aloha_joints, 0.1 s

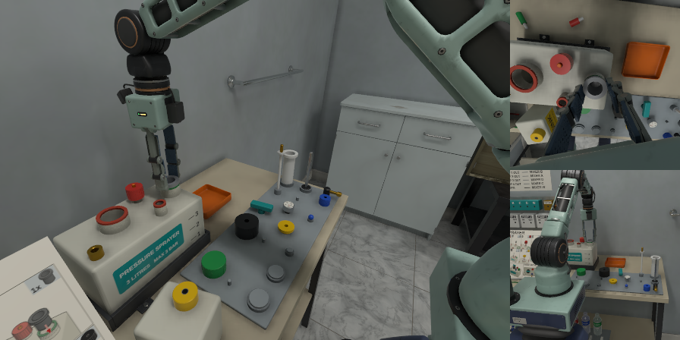R joints 7 43 12 69 -9 69 -15, 635 -4 952, -1 -1 -100, 35 -94 1, 44. Torso joints 314. Base. Camera 224 315 1232, 44 -76 -47, -86 -51 3
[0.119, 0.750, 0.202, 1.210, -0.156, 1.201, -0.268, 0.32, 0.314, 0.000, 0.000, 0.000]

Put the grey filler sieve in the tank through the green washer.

[0.118, 0.749, 0.202, 1.210, -0.156, 1.200, -0.267, 0.27, 0.314, 0.000, 0.000, 0.000]
